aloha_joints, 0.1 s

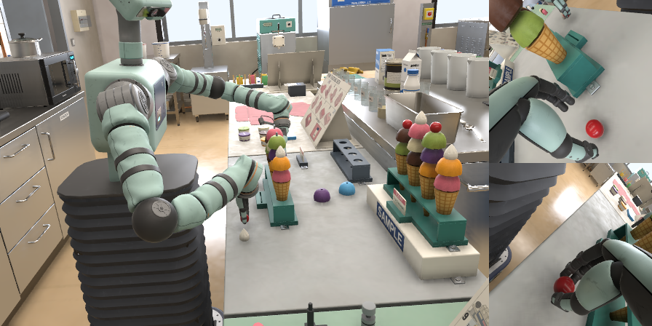R joints 19 53 -36 122 96 -78 -20, 317 -154 832, 0 0 -100, 0 100 0, 19, tips 12 21 104, 18 53 105, 4 53 105. L joints 50 61 -55 86 129 -72 -51, 472 240 857, 0 0 -100, 1 100 0, 58, tips 13 -4 104, 18 -75 106, 3 -75 106. Torso joints 273. Base. Camera 317 -1215 1398, 1 94 -35, 100 -3 -6
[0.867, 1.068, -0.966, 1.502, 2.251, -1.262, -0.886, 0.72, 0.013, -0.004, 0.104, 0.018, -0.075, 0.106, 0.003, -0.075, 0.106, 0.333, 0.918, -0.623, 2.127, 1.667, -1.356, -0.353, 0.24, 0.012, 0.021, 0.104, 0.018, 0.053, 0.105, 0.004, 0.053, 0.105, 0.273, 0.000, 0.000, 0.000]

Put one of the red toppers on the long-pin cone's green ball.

[0.867, 1.068, -0.966, 1.501, 2.251, -1.262, -0.887, 0.72, 0.013, -0.004, 0.104, 0.018, -0.074, 0.106, 0.003, -0.075, 0.106, 0.420, 1.003, -0.597, 2.227, 1.773, -1.391, -0.228, 0.05, 0.013, 0.034, 0.101, 0.017, 0.044, 0.103, 0.004, 0.051, 0.104, 0.274, 0.000, 0.000, 0.000]
